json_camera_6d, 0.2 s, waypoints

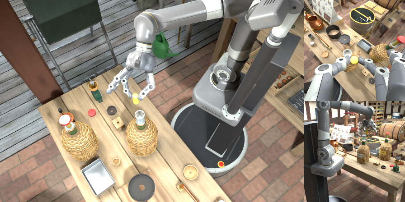R -66 -28 977, -19 94 29, -97 -23 10, 18, tips 0 -23 176, 30 101 173, 0 19 178, -30 101 174. Base. Camera 1249, 0 -50 -86
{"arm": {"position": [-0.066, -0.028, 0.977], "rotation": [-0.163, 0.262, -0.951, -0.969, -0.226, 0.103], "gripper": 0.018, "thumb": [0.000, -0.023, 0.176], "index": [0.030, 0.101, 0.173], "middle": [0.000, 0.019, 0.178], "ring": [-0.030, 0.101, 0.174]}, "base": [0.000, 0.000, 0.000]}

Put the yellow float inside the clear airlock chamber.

{"arm": {"position": [-0.064, -0.023, 0.974], "rotation": [-0.163, 0.262, -0.951, -0.969, -0.226, 0.104], "gripper": 0.004, "thumb": [0.000, -0.017, 0.174], "index": [0.030, 0.101, 0.173], "middle": [0.000, 0.010, 0.175], "ring": [-0.030, 0.101, 0.174]}, "base": [0.000, 0.000, 0.000]}
